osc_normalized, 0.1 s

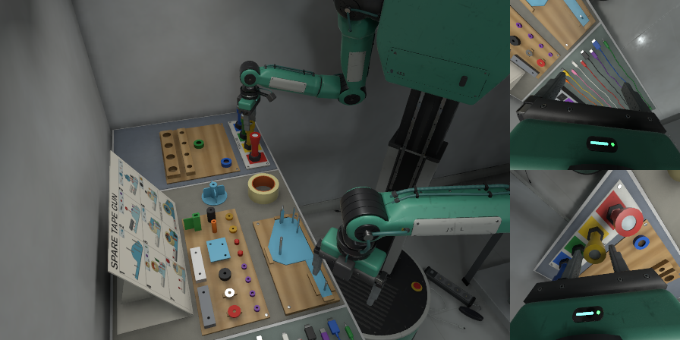R 121 -575 118, -1 -1 -100, 97 24 -1, 52. L 651 32 254, 0 0 -100, 0 100 0, 110. Base. Camera 1105 118 929, -62 -42 -66, -57 82 1

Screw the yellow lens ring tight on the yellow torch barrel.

[0.003, -0.002, -0.001, 0.006, -0.007, 0.344, 0.05, 0.002, -0.001, -0.001, 0.000, 0.000, 0.000, -1.00, 0.000, 0.000, 0.000]
